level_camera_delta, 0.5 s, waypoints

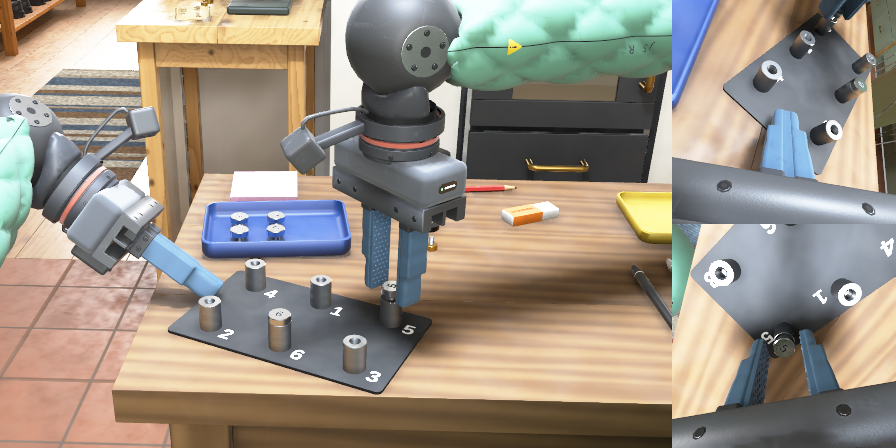R 53 362 643, 0 100 0, -62 0 78, 29. L -112 388 679, 80 58 -15, 2 -28 -96, 0. Camera 1227, 1 43 90, 100 -1 0

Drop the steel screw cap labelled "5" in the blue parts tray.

R500500500500498500471 L500503500500500501500
